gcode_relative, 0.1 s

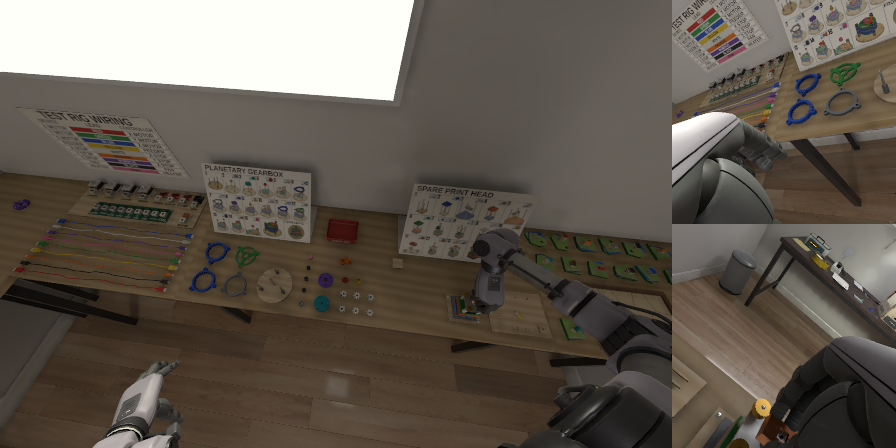R 182 -539 120, -2 2 -100, -85 52 3, 15, tips 15 32 124, 22 63 125, 5 62 125, -12 43 56, -28 40 50. L 369 320 220, 0 0 -100, -100 0 0, 96, tips 15 12 123, 26 -105 124, 5 -106 125, -16 -106 122, -40 -102 103. Base. Head -28 58. Camera 221 -32 910, 47 -25 -85, -47 -88 0

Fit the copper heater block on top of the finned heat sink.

T1 G91 G1 X0.3 Y0.4 Z0.0 A0.0 B0.0 C0.0 S0.4
